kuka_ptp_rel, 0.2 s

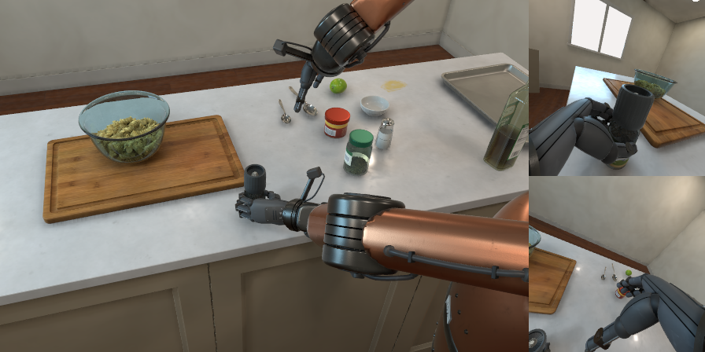R joints 12 49 30 102 82 -71 -29, 567 -175 287, 29 8 -95, 30 -95 1, 81, tips 13 -11 103, 18 89 104, 3 90 105, -10 90 102. L joints 7 108 28 66 -3 -64 24, 622 -89 56, 67 -62 -41, -69 -72 -3, 39, tips 13 -13 104, 17 -64 105, 4 -64 105, -10 -62 102. Torso joints 381. Camera 250 555 765, 36 -66 -66, -87 -49 2

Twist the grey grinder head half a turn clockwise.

R: PTP_REL {A1 -0.05, A2 0.10, A3 -0.01, A4 -0.16, A5 0.02, A6 -0.02, A7 -0.08}
L: PTP_REL {A1 0.01, A2 0.41, A3 -0.14, A4 -0.70, A5 -0.22, A6 0.35, A7 0.25}
L: GRIP(23.6)
